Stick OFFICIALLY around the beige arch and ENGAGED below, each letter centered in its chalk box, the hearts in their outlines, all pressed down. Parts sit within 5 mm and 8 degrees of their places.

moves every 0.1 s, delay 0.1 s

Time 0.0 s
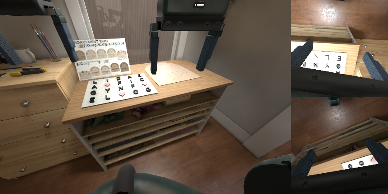C537 R522524307500600500401500486110e590483281 L444519308500600500401500485110e399483251 E491538

hold
B500499502
B500497506
B500494513
B499490520
B499487526
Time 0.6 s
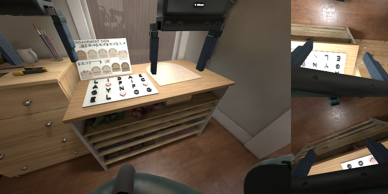C537 R522524307500600500401500486110e590483281 L444519308500600500401500485110e399483251 E491538

B500484532
B500481539
B500478545
B499476549
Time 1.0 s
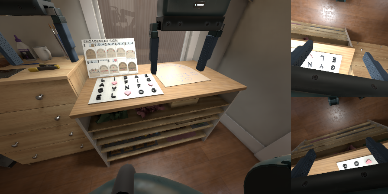C537 R522524307500600500401500486110e590483280 L444519308500600500401500485110e399483250 E491538

B499473554
B500471559
B500469564
B500467567
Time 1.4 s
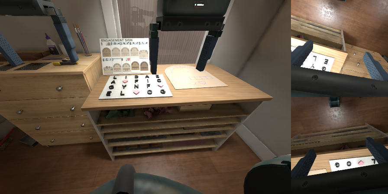C537 R522524307500600500401500486110e590483281 L444519308500600500401500485110e399483251 E491538

B500465570
B501464573
B501463576
B500462578
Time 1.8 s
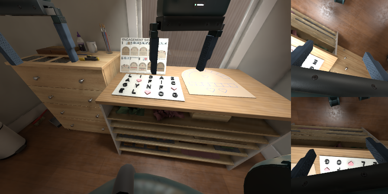C537 R522524307500600500401500486110e590483281 L444519308500600500401500485110e399483251 E491538

B500461579
B500461579
B501461579
B501461580
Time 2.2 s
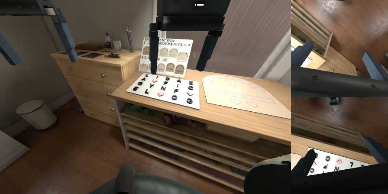C537 R522524307500600500401500486110e590483281 L444519308500600500401500485110e399483251 E491538

B501461579
B500462577
B500463575
B500465572
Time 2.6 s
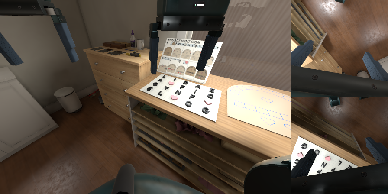C537 R522524307500600500401500486110e590483281 L444519308500600500401500485110e399483251 E491538

B500466569
B500468566
B500469563
B500472558
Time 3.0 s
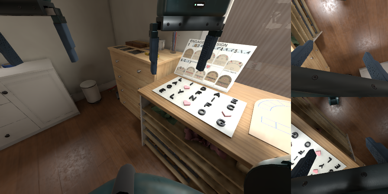C537 R522524307500600500401500486110e590483281 L444519308500600500401500485110e399483251 E491538

B500474553
B500477548
B499479542
B499482536
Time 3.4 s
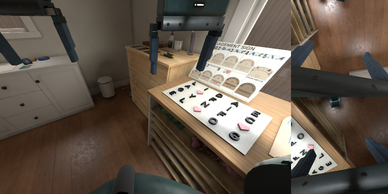C537 R522524307500600500401500486110e590483281 L444519308500600500401500485110e399483250 E491538

B500485530
B500488525
B500491518
B499495511
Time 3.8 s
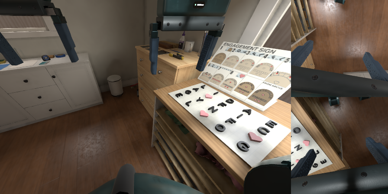C537 R522524307500600499401500486110e590483280 L444519308500600500401500485110e399483250 E491538

B499498505
hold
hold
hold
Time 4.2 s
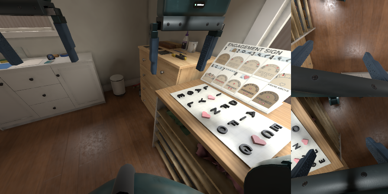C537 R522524307500600500401500486110e590483281 L444519308500600500401500485110e399483251 E491538

E494500
E475501
E444502
E410503
E382504
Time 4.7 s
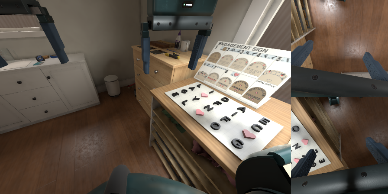C537 R514524309500600500403500477110e585483289 L437519303500600500403500476110e397483241 E485538

E364505
E358505
E365504
E385504
